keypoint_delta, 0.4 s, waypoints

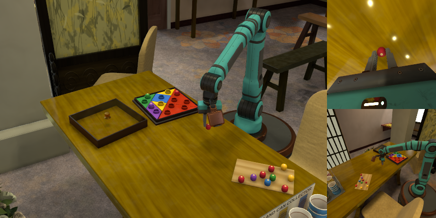R 218 956 1458, 1 100 0, 100 -1 4, 25. Base. Camera 1041, 0 51 86, 100 0 0

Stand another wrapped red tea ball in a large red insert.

R431499647503500502494501502 B500500500
